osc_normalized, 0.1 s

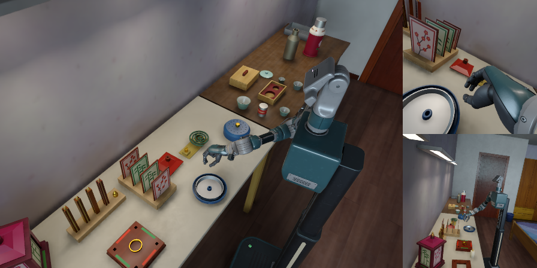R 457 -53 106, 25 26 -93, 97 -8 23, 14, tips 15 32 125, 24 61 125, 6 61 125, -10 40 65, -21 39 59. Base. Camera 108 844 1270, 29 -65 -71, -89 -44 4

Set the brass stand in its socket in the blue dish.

[0.082, -0.037, 0.007, 0.034, 0.013, -0.099, 0.71, 0.000, 0.000, 0.000, 0.000, 0.000, 0.000, 0.000, 0.000, 0.000, 0.000, 0.000, 0.000, 0.000, 0.000, 0.000, 0.000, 0.000, 0.000]
